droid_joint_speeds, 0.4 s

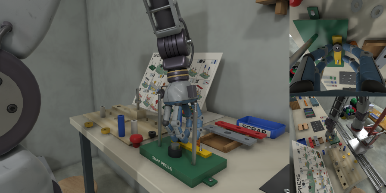R joints -13 26 122 -20 39 29, 722 45 871, -5 -24 -97, 100 1 -6, 25, tips 18 -20 147, 18 21 146, -18 21 147, -18 -20 146. Torso joints 374. Camera 325 -316 1104, 57 79 -22, 81 -59 -2

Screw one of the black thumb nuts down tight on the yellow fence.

[0.00, 0.00, 0.00, 0.00, 0.00, 0.00, 0.82, 0.000, -0.005, 0.002, 0.000, 0.008, 0.001, 0.000, -0.012, 0.000, 0.000, 0.010, 0.000, 0.000]
